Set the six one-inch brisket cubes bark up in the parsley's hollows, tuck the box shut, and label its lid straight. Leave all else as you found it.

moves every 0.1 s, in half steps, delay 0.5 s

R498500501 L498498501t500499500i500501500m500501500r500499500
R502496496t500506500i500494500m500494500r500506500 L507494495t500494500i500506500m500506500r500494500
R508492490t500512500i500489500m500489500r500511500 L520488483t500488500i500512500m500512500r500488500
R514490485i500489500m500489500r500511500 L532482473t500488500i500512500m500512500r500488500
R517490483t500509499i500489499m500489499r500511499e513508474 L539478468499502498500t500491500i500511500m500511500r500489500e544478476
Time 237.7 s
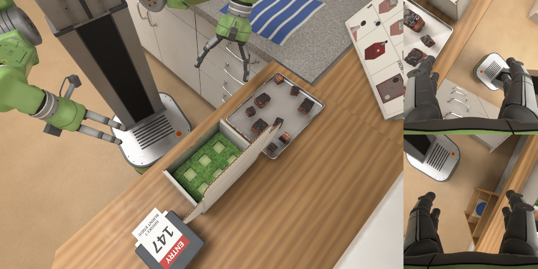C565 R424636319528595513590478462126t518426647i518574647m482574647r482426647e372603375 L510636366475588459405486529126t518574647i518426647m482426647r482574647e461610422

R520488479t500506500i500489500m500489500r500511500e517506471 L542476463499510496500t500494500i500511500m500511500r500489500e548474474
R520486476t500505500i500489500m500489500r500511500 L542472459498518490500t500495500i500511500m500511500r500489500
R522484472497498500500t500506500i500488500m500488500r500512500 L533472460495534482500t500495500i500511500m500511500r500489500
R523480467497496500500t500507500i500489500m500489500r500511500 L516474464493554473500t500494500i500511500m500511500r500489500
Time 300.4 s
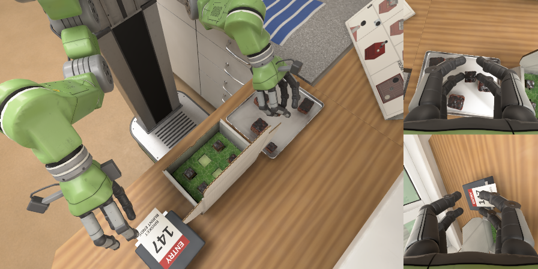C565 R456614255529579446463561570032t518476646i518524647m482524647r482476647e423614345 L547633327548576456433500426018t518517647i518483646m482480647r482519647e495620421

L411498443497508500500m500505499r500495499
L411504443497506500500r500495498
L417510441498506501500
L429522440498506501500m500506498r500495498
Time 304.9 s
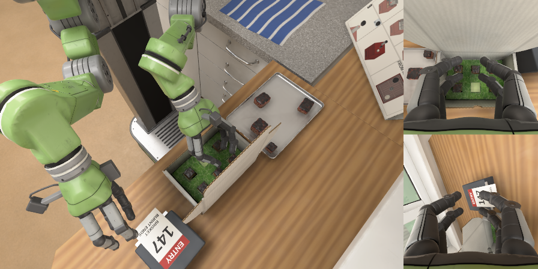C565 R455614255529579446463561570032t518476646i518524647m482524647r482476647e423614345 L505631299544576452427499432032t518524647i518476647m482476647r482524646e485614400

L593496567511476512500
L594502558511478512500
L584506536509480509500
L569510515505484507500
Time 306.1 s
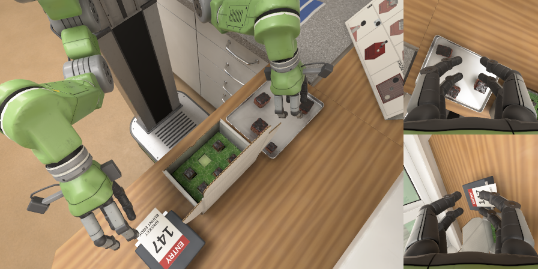C565 R456614255529579446463561570032t518476646i518524647m482524647r482476647e423614345 L555631328538591483462498407032t518524647i518476647m482476647r482524646e504608403

L499510506479432527500
L497510507482432527500
L495508503484432526500
L494508502488430525500
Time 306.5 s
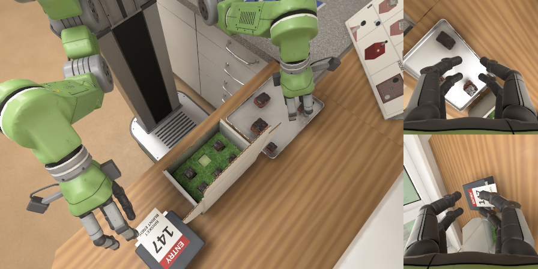C565 R455614255529579446463561570032t518476646i518524647m482524647r482476647e423614345 L557633329530594485503484401032t518524647i518476647m482476647r482524646e507608400

L492510503491430526500
L491508501492430527500
L490508500492430527500
L492508499495430528500
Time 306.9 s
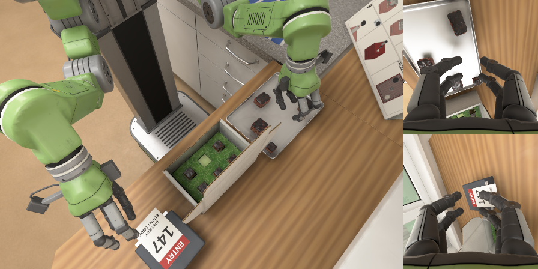C565 R456614255529579446463561570032t518476646i518524647m482524647r482476647e423614345 L556636329519597484552476418032t518524647i518476647m482476647r482524646e510610399

L491506497495432528500
L491504497497432527500
L489504495499430527500
L491504494502430528500
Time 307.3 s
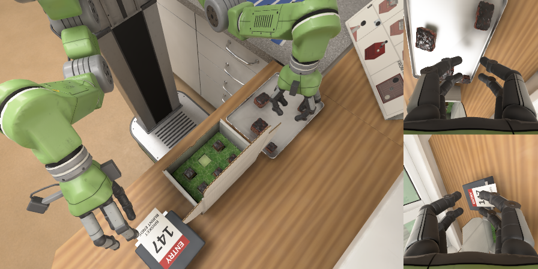C565 R456614255529579446463561570032t518476646i518524647m482524647r482476647e423614345 L555638329509598484589484456032t518524647i518476647m482476647r482524646e513611398

L491504491504432527500
L491502491507432527500
L493500490508430529500
L495502489508430529500
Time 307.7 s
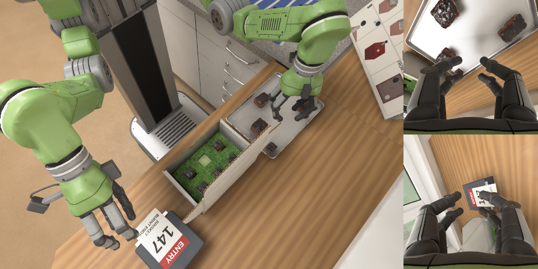C565 R456614255529579446463561570032t518476646i518524647m482524647r482476647e423614345 L552639328498598482600503505032t518524647i518476647m482476647r482524646e515613396

L495502489509432528500
L494500487512432528500
L495500486513432530500
L498502487516432530500
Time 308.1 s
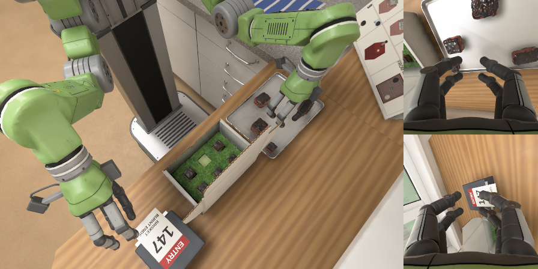C565 R456614255529579446463561570032t518476646i518524647m482524647r482476647e423614345 L550640326488598482583520553032t518524647i518476647m482476647r482524646e518614394

L502500486518434529500
L502500486521434530500
L502502486522436528500
L502502486522438528500
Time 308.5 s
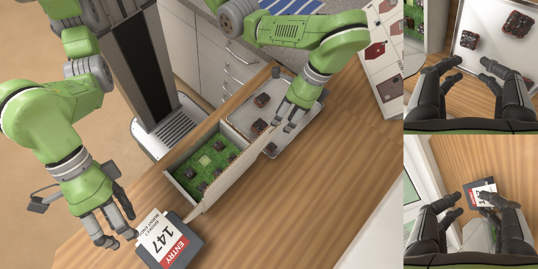C565 R456614255529579446463561570032t518476646i518524647m482524647r482476647e423614345 L549641323477595481542527586032t518524647i518476647m482476647r482524646e521612392

L505502487521440527500
L502502486518444526500
L492502481515454521500
L481500477511466516500
